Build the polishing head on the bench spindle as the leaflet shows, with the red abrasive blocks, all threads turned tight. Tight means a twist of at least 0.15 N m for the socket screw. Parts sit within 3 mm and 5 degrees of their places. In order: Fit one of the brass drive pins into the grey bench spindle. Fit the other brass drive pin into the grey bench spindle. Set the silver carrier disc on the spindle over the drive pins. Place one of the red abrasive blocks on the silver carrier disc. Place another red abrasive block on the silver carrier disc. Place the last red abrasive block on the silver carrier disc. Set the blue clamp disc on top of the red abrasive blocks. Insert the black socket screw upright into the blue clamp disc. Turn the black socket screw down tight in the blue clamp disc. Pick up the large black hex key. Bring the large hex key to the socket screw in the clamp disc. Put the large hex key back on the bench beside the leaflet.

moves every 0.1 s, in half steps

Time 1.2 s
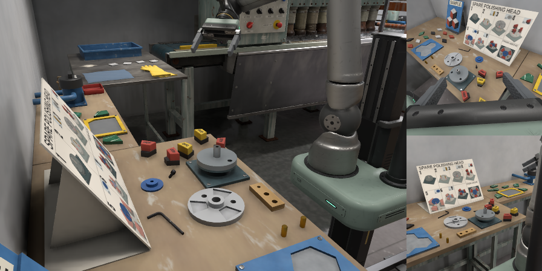C525 R506546499466555423408500540110e592495486

hold
B495500500
B482500500
B469500500
B466500500
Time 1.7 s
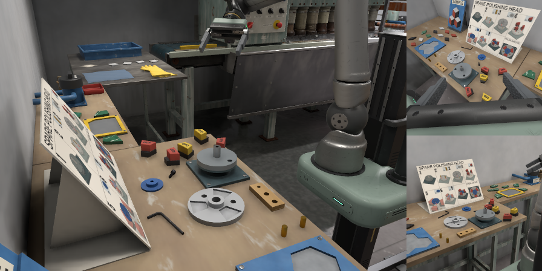C525 R512546502467555423408500540110e598495488

B474500500
hold
hold
hold
hold
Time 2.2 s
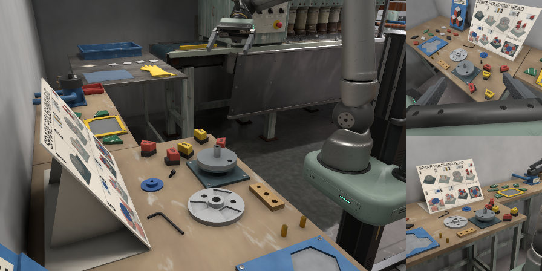C525 R518546505466555423408500540110e604495491

hold
R502500485500498500460
R507502464503496500460
R513516440504494499460
R515530421504490499462
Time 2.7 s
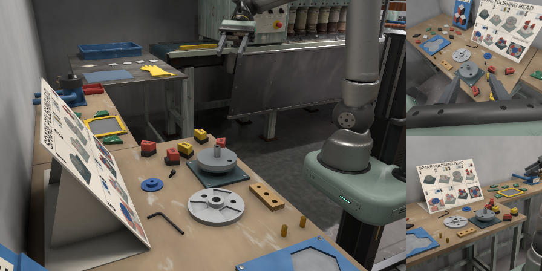C525 R520547497469556423407500537055e607494487

R517538412504488499500
R519540407506488500500
R520542406507490499500
R520542406506490497500
R519540407504490499500
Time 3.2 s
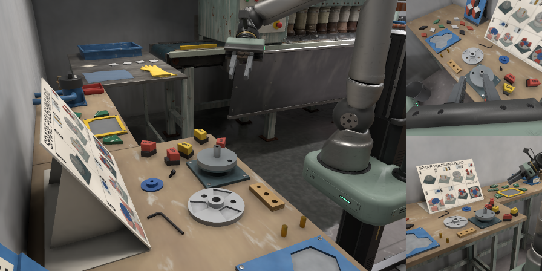C525 R525559469478561423404499527032e615494479

R517540409506488500500
R519540407506488500500
R519540407506488497500
R519540407506490497500
R519540407506490500500
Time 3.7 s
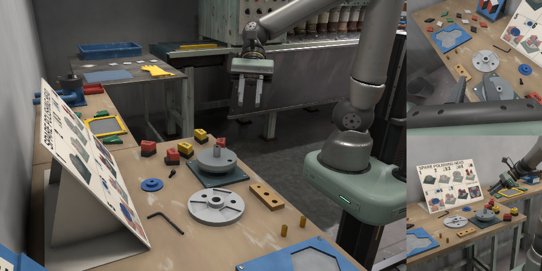C525 R530571444487565425401499516032e619494476

R520540406506488500500
R519540407504488499500
R517542409504490499500
R517540409506490500500
R519540407506490500500
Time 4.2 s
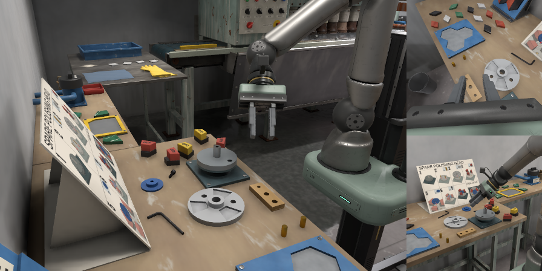C525 R535582418495569428400498505032e615494476

R519540407504490499500
R519540407504490499500
R517540409506488500500
R517540409506488500500e423512502
R519542410504490499500
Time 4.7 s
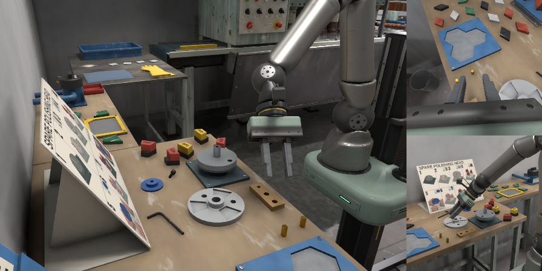C525 R541593393503573431400499494032e598495477

R515542419504492499500
R513546428504492499500
R506544456503494500500
R502538482
R502522496
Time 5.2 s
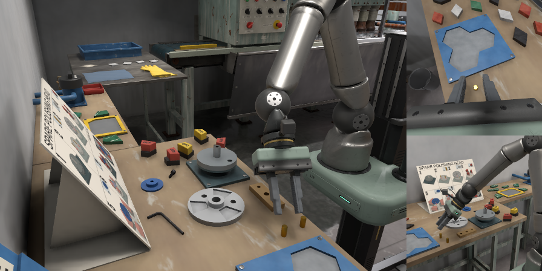C525 R543605380507574434401500489032e580501474

R500508500
hold
hold
R500520503
R500540506
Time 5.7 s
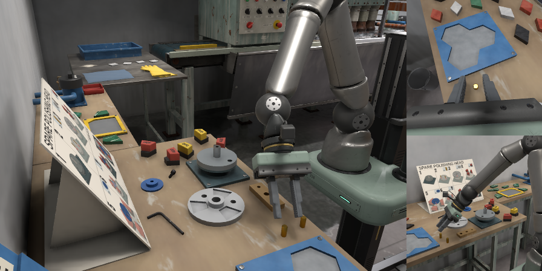C525 R543608380507574434401500489032e577502474

R498544504
R500536503
R501520501
R500506500
hold
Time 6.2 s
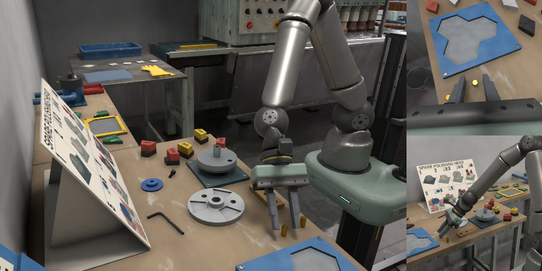C525 R543614381507574433401500489032e570506475

hold
R500500500500500500468
hold
hold
hold
R499496501
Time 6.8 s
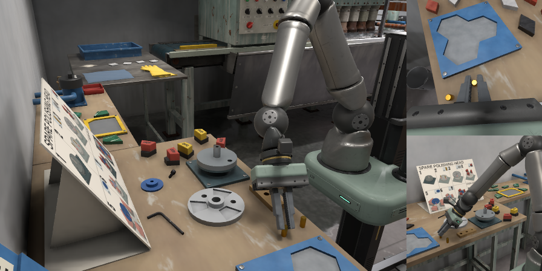C525 R543614381507574433401500489011e570506475

R497478506
R495460513500502500500
R484456539500510500500
R470462568500514500500
R463468585500516500500
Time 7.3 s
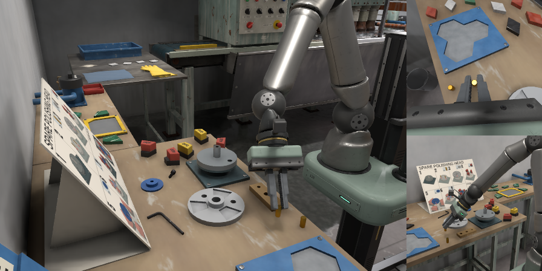C525 R539605389503574433400500495011e582500477

R462476592500518500500
R460478593500520500500
R460480593500520500500
R459480591500520500500
R460480593500518500500
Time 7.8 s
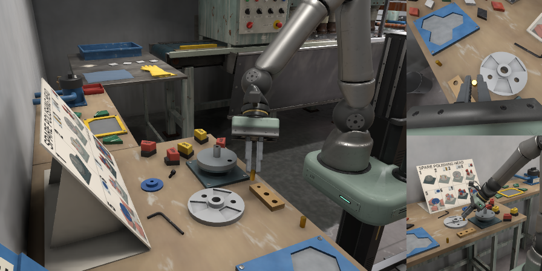C525 R528599414491574433401500514011e596496481

R460478593501518499500
R462480592501520499500
R465494580500516500500
R471508564500512500500
R483524537500508500500
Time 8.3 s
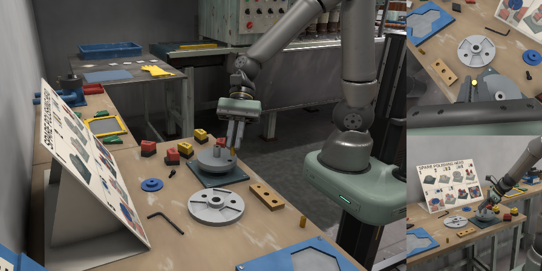C525 R519596436481574435404500528011e600495483

R494530514
R498520504
R500506500
hold
hold
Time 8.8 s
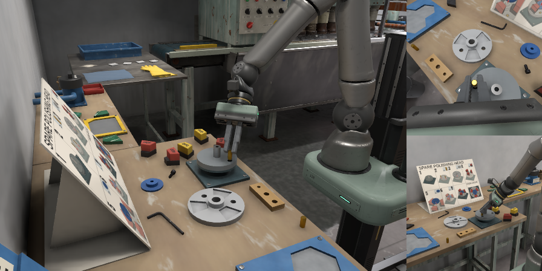C525 R518600439480574436405500530011e596496484

R501504501501502499500
R503508503500502497500
R500512503
R499516501
R500520500e484504515
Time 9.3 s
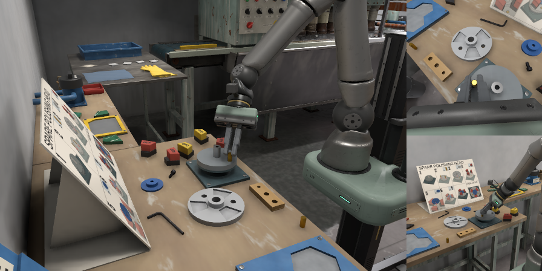C525 R518602439480574436405501531011e594496485

R501520499
R500512500
hold
R501502499501500499500
hold
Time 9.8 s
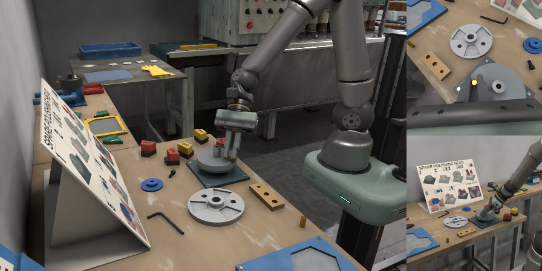C525 R518605439480574436405501531011e592497487

hold
R500502500500500500511
hold
hold
hold
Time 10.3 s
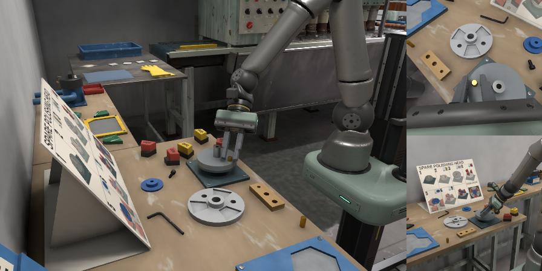C525 R518605439480575436405501531022e592497487

R501496499
R501478499
R505456493500498500500
R517440477499490501500
R532438455497484500500
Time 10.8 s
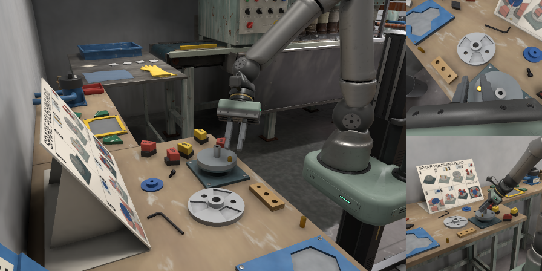C525 R520597437482574435404501528022e599495483

R546462434497478500500
R556490419496472501500
R559506414494470500500
R562512414494470500500
R561516415494470500500
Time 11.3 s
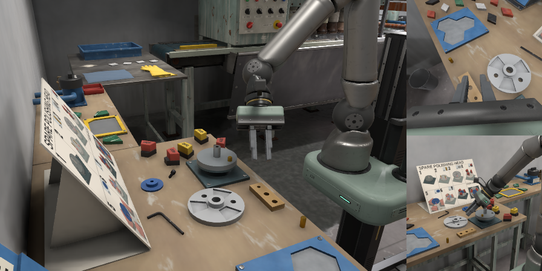C525 R536594414501571430400502501022e602495479

R561516415496470501500
R561514415496470501500
R561516415494470500500
R555520423494472500500e441514500
R549526434496476501500e438516500
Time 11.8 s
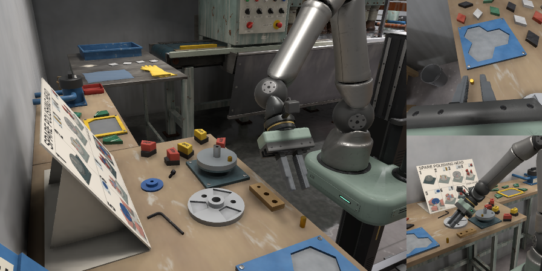C525 R551598393518569430403501475022e591497478

R530532459499486501500
R514534482500494500500
R503522497
R500508500
hold
hold
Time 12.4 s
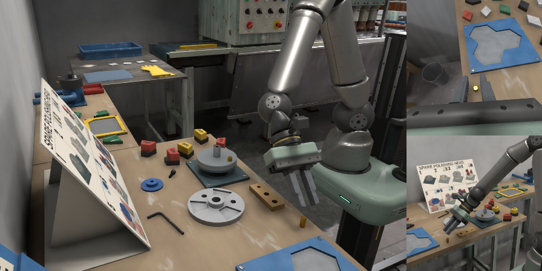C525 R556605387523568431405500469022e581500478

R500522503500500500510
R498542504
R497544503
R501534501
R500520500
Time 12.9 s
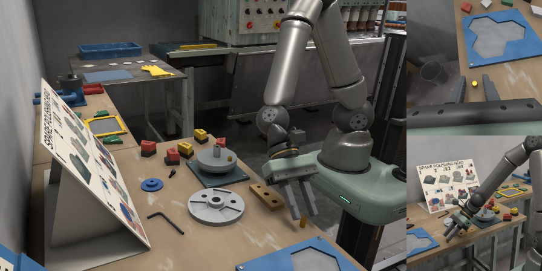C525 R555613388523568431405500469032e572504479

hold
R500500500
hold
R500500500500500500468
hold
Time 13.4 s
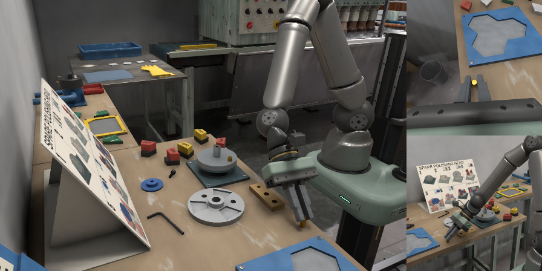C525 R555614388523568431405500469011e571505479

hold
hold
R500496500
R498478504
R492458512500504500500
R475454538500510500500
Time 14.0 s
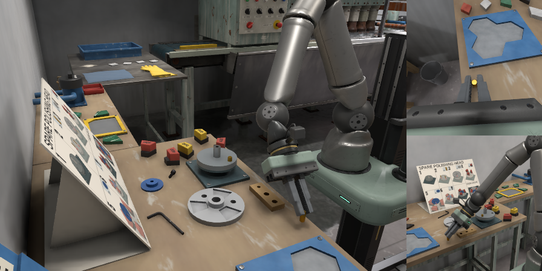C525 R555609389522568430405500470011e577502479

R457462563500516500500
R448470577499520499500
R445476582499522499500
R443478586500524500500
R445476585501524501500
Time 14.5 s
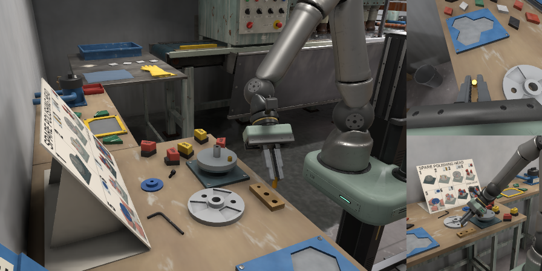C525 R542602407510568427401500486011e592497482

R445476585500522500500
R443478586500522500500
R443478586500522500500
R445478585500524500500
R443478586500524500500
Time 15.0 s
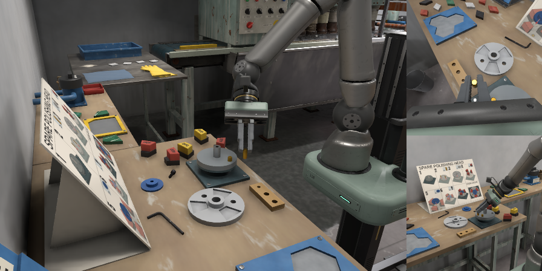C525 R526595433492568427401500510011e598495484

R443478586501522499500
R445486582501522499500
R450498575501520501500
R463518555501514501500e479508530
R479538533500510500500
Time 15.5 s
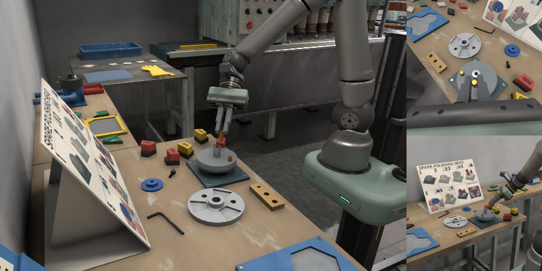C525 R513592453480568430404500528011e595496490

R489540515
R498534504
R500520500
hold
hold
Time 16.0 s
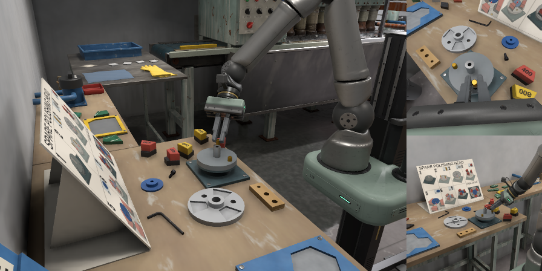C525 R511600456478568430405500530011e590498494

hold
R501502501
R500508503
R499512501
R500514500
R501518499
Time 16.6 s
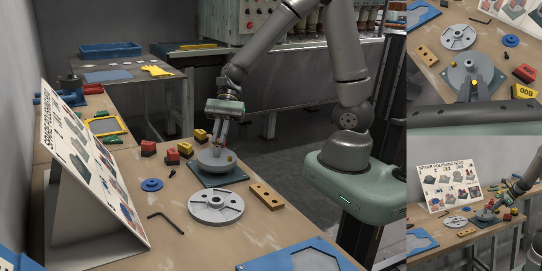C525 R511602456478568430405500530011e588499495

R500520500
R500514500
hold
hold
R500500500500500500540
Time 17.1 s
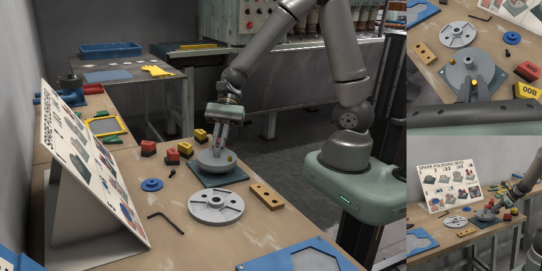C525 R511605456478568430405500530011e586500496

R500500500500500500540
R500500500500500500539
hold
hold
hold
R500496500
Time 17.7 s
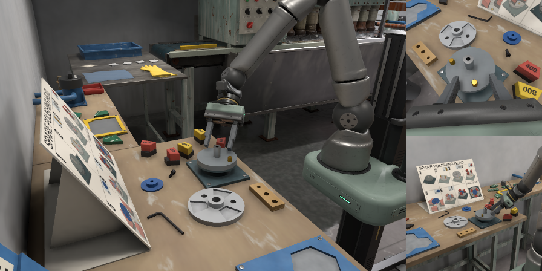C525 R511605456478568430405500530058e586500496

R500476500
R500452497501500501500
R500428492507494505500
R501418486514488509500
R500436479518484514500
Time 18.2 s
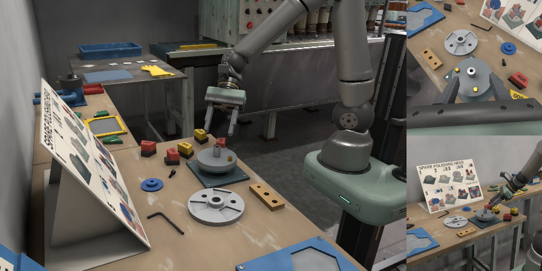C525 R511591455478571433404495526058e597496488

R500464473522480515500
R499488472523478517500
R500500473523478517500
R500504473523478517500
R499506472523478517500
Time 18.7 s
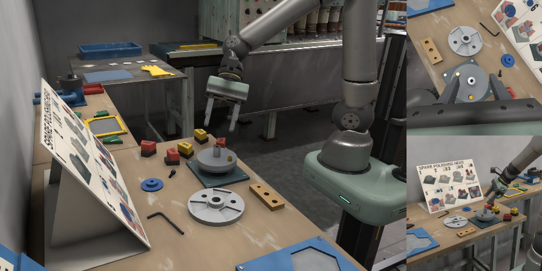C525 R511587447479581445403477503058e602495483

R499508472525478518500
R498508474525478518500
R500506473522478518500
R499506472523478517500
R498506474523478517500
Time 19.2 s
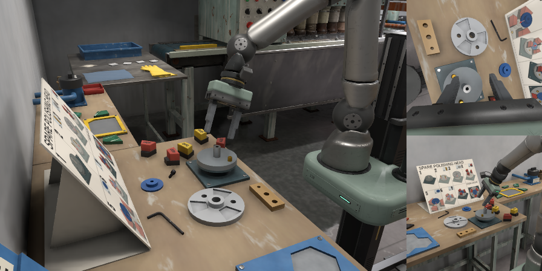C525 R510589440475588460410463476058e604495480

R498506474523478517500
R498506474523478517500
R497506473523478517500
R497506473523478517500
R497504473525478518500
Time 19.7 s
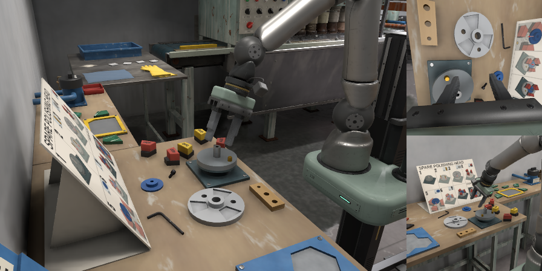C525 R510590433468591472423458452058e603495478

R497504473525478518500
R497504473523478517500
R496504471522478518500
R497504470522478518500
R499504472523478517500
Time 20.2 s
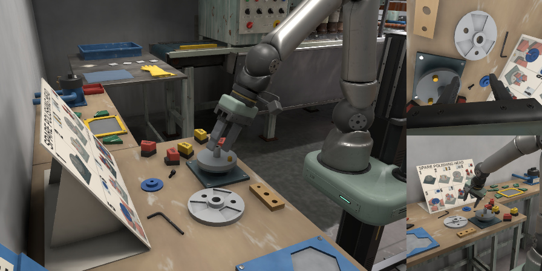C525 R509591425456589485445461426058e601495477

R497504473523478517500
R494504473525480518500
R494504473525480518500
R496502471523478517500
R497502470523476517500
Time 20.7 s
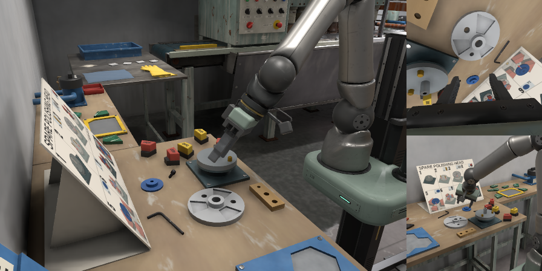C525 R508592417444583495467472410058e596496474

R497502470525478518500
R496504471525478518500
R496506471523478517500
R497512473523478517500e468510486
R497526473520480517500
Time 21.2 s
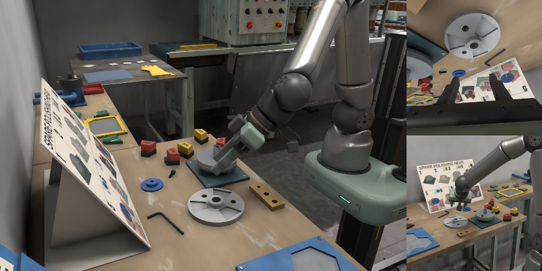C525 R507594409432573499491491401058e589498469

R497540476519482515500
R498544483512488511500
R499538493
R500522500
hold
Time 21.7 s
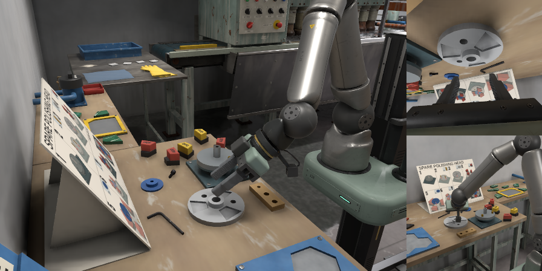C525 R506604405427568499500499400058e580502464

hold
R500500500501500499500
hold
hold
R501516501
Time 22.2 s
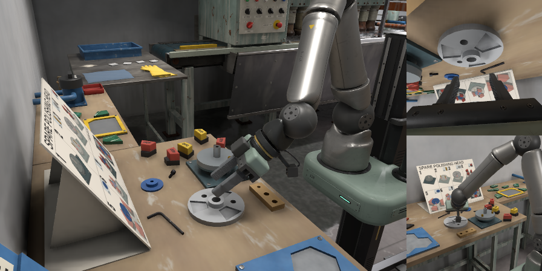C525 R506604405427568500500500400058e580502464

R501532504
R500540503
R500538503
R500532503
R501524501
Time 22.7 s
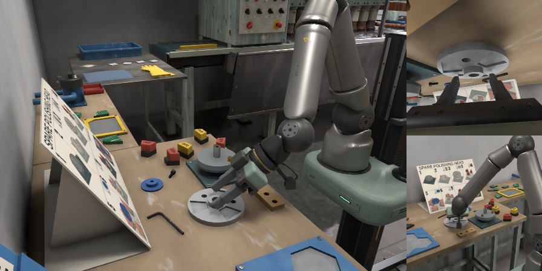C525 R507612406427568500500500400058e574506461

R501514499
hold
hold
hold
R500500500500500500460
R500500500500500500460
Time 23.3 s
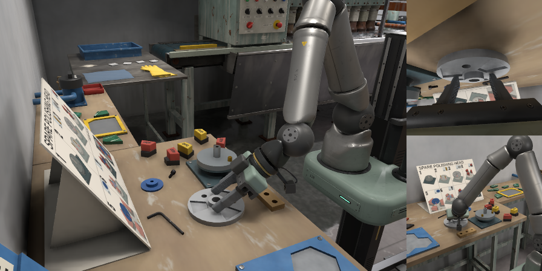C525 R507615406427568500500500400058e573506461

R500500500500500500460
R500500500500500500463
hold
hold
R500486500
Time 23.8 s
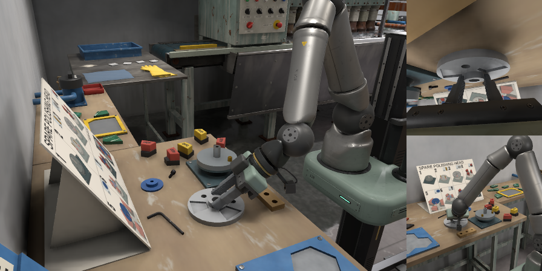C525 R507615406427568500500500400037e573506461

R499464501
R500438506499504501500
R501414516499508501500
R501412531501516501500
R503426548501526501500
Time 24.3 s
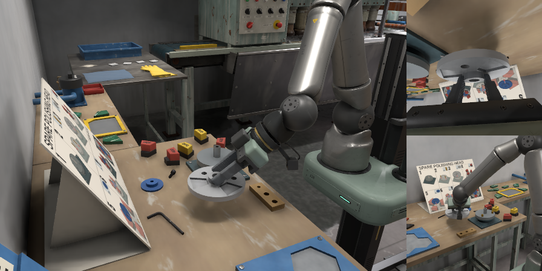C525 R507600408427568503496500400037e585500466

R501450558500534500500
R501470564500536500500
R501484564500536500500
R504488564501536501500
R504488564501536501500
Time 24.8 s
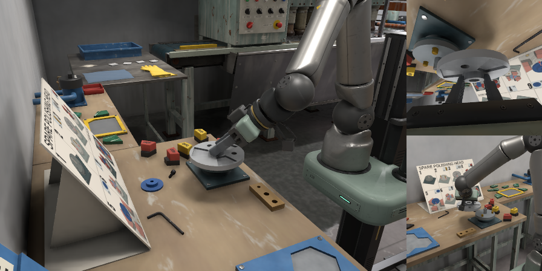C525 R507590425432569526465500406037e592498469

R504488561500536500500
R504486564499536501500
R505486563499534501500
R506494557500532500500
R505508550503530500500
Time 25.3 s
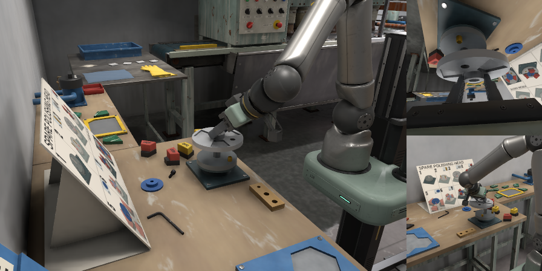C525 R509587442444569546436499423037e592497470

R503522536501522501500
R502528517500510500500e474506502
R503524506
hold
hold
